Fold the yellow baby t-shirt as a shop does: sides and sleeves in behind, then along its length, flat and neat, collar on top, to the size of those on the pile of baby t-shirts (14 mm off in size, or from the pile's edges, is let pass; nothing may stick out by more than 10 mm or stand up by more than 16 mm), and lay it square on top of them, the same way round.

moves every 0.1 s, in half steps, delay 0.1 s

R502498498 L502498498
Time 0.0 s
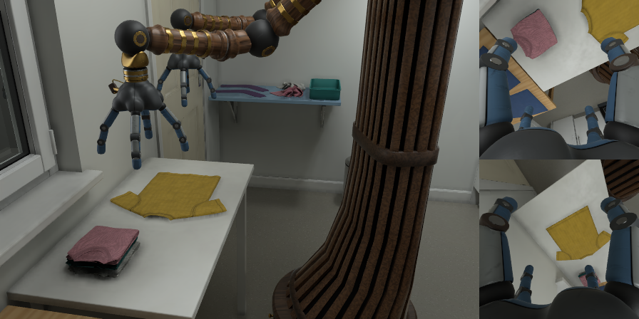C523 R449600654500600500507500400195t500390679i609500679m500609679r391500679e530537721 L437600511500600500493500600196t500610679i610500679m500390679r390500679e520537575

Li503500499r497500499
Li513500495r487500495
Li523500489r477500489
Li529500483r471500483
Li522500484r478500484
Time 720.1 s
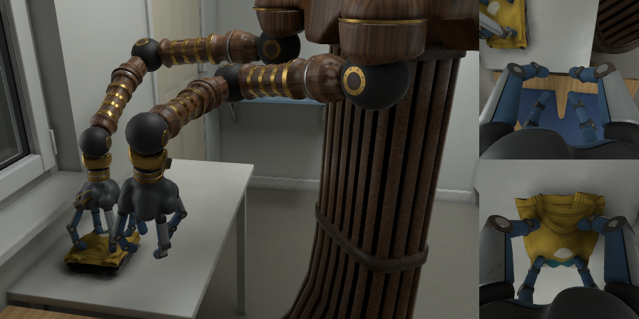C523 R406667503500599489445510583104t500438678i562500678m500561678r438500678e428553603 L451635453490598519583498556062t500540679i541500679m500459679r459500679e498562535

R502502494t500496500i507500500m501508501r492500500
R501502496i506500500m501507501
R501502496t500496500i508500500m501509501r491499500
R501502496i507500501m501509501r492499501
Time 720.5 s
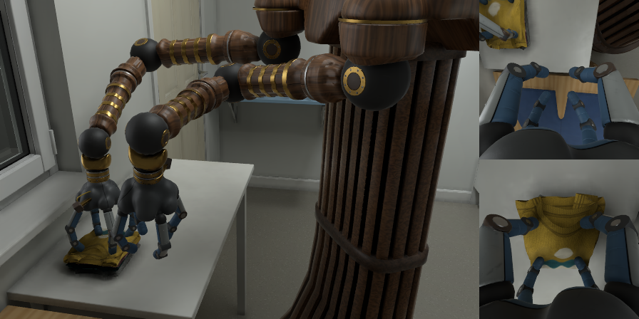C523 R406667502500599489445509583112t500434678i567500678m499566678r434501678e427553602 L451635453490598519583498556062t500540679i541500679m500459679r459500679e499562535

R502502494t500495501i508500501m502510501r490498501
R502502494t500495500m502509500
R501502496t500497500r492498500
Ri502500500m502506500
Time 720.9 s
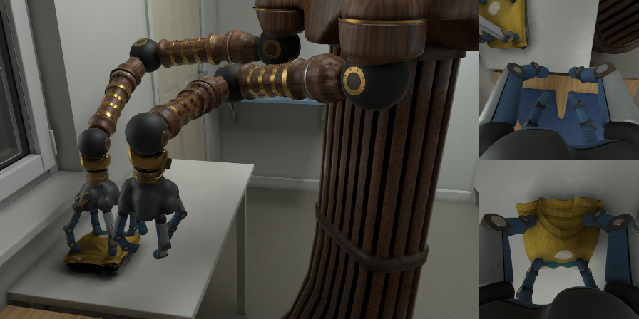C523 R406667501500599490445509583124t500429679i574500679m499572679r428501679e427553601 L450635453490598519583498556062t500540679i541500679m500459679r459500679e499562535

Rt500501500m502502500r498498500
R503502499t500505500i494500500m501493500r508499500
Rt500510499i486500499m500485499r516499499
Rt500512499i483500498m500483498r518500498
Rt500509499m500488499r513500499
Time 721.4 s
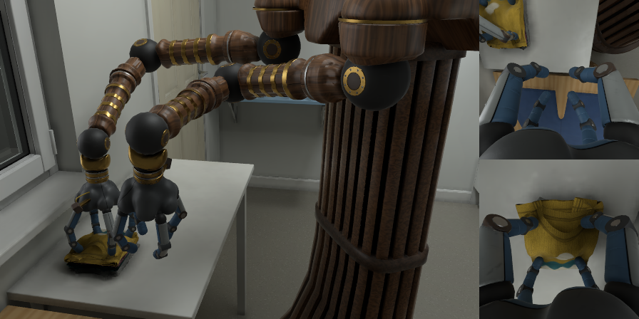C523 R406667501500599490445509583108t500436678i565500679m500564678r436500678e427553601 L450635453490598519583498556062t500540679i541500679m500459679r459500679e499562535

Rt500506500
Rt500504500i497500500
Ri499500501m500498501r502500501
hold
Rt500501501i500500501m500499501r501500501
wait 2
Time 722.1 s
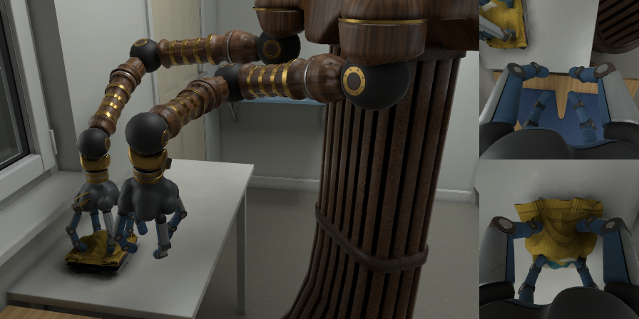C523 R406667501500599489445509583092t500445679i557500679m500557678r444499679e427553601 L451635453490598519583498556062t500540679i541500679m500459679r459500679e499562535

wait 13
Rm500499500
hold
hold
hold
hold
hold
hold
hold
R503502497i500499500
R501504496t500499500m500500501r500501500
Rt500493500i505500500m500505500r494500500
R503502497t500491500i507500500m500507500r492500500
Ri507500500m500507500r493500500
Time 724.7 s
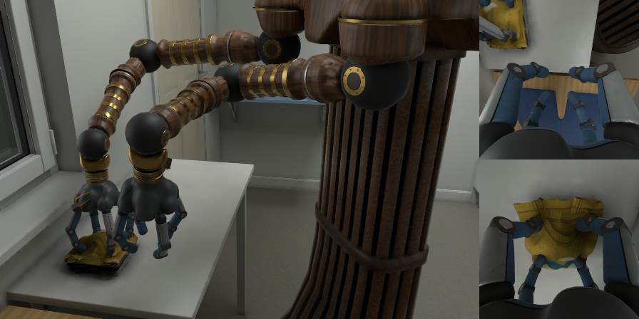C523 R406667501500599489445509583099t500441679i560500679m500560679r440500679e427553601 L451635453490598519583498556062t500540679i541500679m500459679r459500679e499562535

Ri505500500m500505500r495500500
Ri504500500
Rt500497500i505500500m501505500r495500500
Ri505500500r495500500
R503502497t500497500i505500500m501505500r495500500
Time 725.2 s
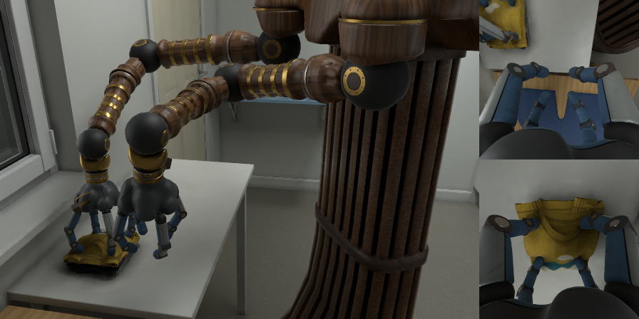C523 R406667501500599489445509583110t500436679i566500679m500566678r435500678e427553600 L451635453490598519583498556062t500540679i541500679m500459679r459500679e499562535

R501502496t500496500i505500500m501506500r494500500
Rt500497500m501506501r494500501
R503502499i503500501
Rt500497500i505500501m501507501r493499501
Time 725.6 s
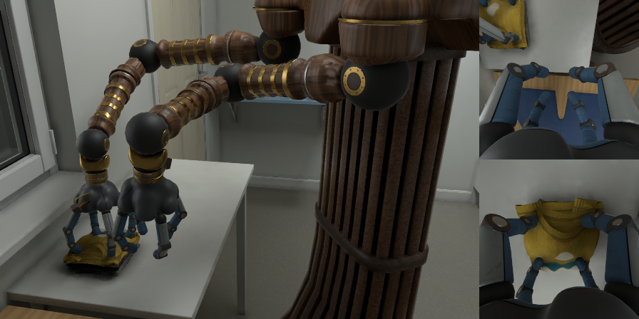C523 R406667500500599489445509583119t500431679i571500678m500570678r430501679e427553600 L451635453490598519583498556062t500540679i541500679m500459679r459500679e499562535

R503502499
Rt500497500i505500500m501507500r493499500
Rt500496500i506500500m501508500r492498500
R503502497t500497500m501508500r492498500
Rr493498500
Rt500497500i506499499m501509500r492498500
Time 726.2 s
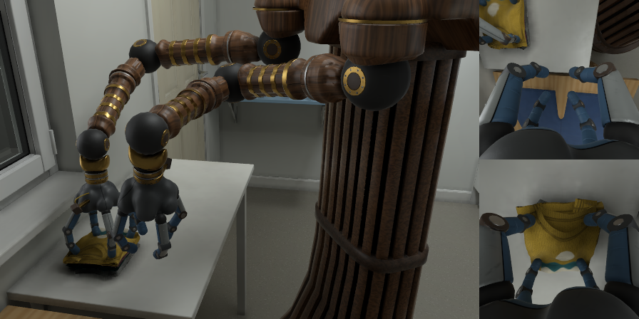C523 R406667500500599489445509583128t500426679i575501679m500575679r425501679e427553600 L451635453490598519583498556062t500540679i541500679m500459679r459500679e499562535

Rm502508500
Ri502499499
Ri498500500
R501500498r498499500
R501492498i497500500r499499499
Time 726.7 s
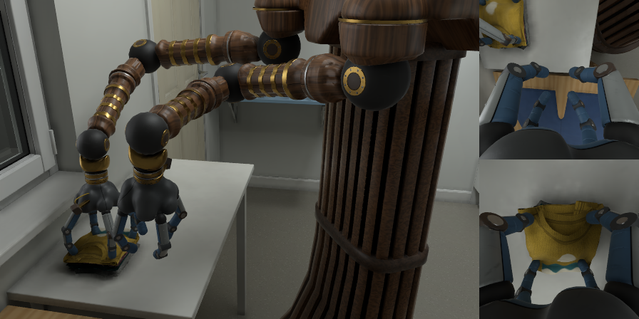C523 R406667500500599490445509583135t500424679i580500678m500579679r419500679e427553600 L451635453490598519583498556062t500540679i541500679m500459679r459500679e499562535

R502478501i498500500m502504500r500499500
R502462501m502503500r501499500e500476506
R503452499m501501500r502500500
R503448499m499497500r503501500
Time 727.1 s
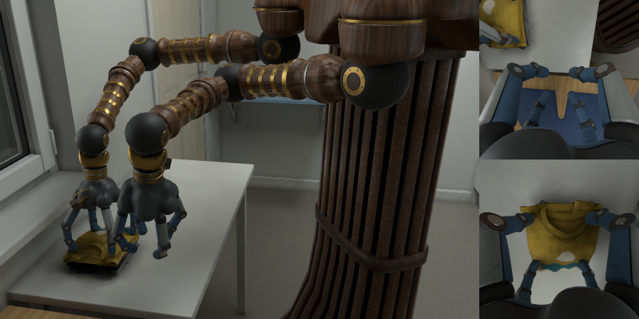C523 R406663500500599489445509583138t500424679i577500678m501582679r419499679e427550600 L450635453490598519583498556062t500540679i541500679m500459679r459500679e499562535

R504454501m499496500r503501500
R502466505497500501500m499496500
R504478512493500502500m499497500
R506480519490500503500r501500500e515492537
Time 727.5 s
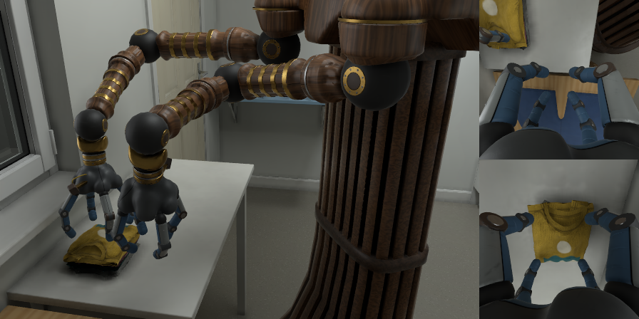C523 R406653501500599488445510583135t500424679i577500678m501578679r422500679e427545603 L451635453490598519583498556062t500540679i541500679m500459679r459500679e499562535

R507478523490500505500
R507476523488500504500
R507476523488500504500
R506480519490500503500
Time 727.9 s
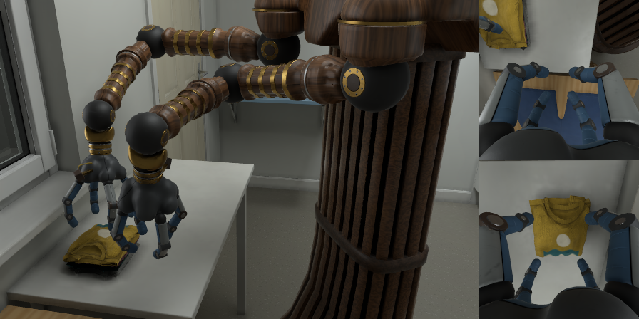C523 R406649505497598480444514582134t500423679i577500678m500577679r423500679e432543614 L450635453490598519583498556062t500540679i541500679m500459679r459500679e499562535

R506486515493500502500
R504492508496500501500
hold
hold
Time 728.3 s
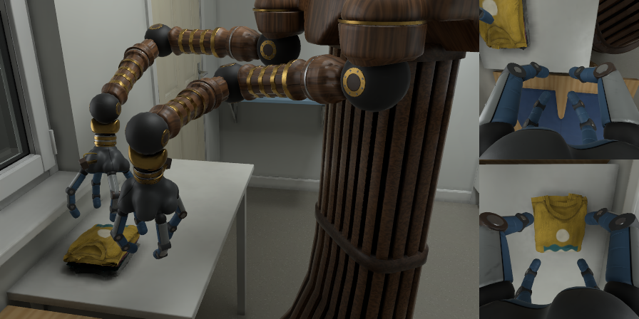C523 R407646509495597475444518581134t500423679i577500678m500577679r423500679e436543621 L451635453490598519583498556062t500540679i541500679m500459679r459500679e498562535

R502502501509502499500
R502506505518502496500
R503510503523500495500
R501512503523500495500e473480444
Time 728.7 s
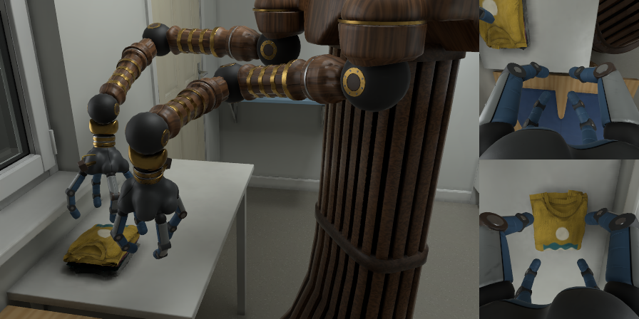C523 R407647509496598481445514582134t500423679i577500678m500577679r423500679e434542618 L451635453490598519583498556062t500540679i541500679m500459679r459500679e498562535

R501512503523500495500
R501510503523500495500
R502512501523500495500
R504516499521500495500
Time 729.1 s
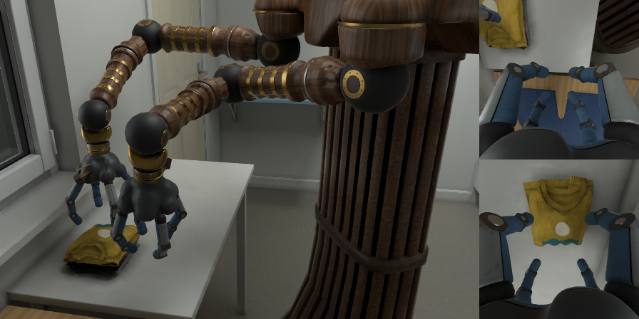C523 R407650511500600497445502584134t500423679i577500678m500577679r423500679e428538606 L450635453490598519583498556062t500540679i541500679m500459679r459500679e498563535

R503516499521500495500
R501516498523500495500
R501516496523498495500
R503518497520498496500
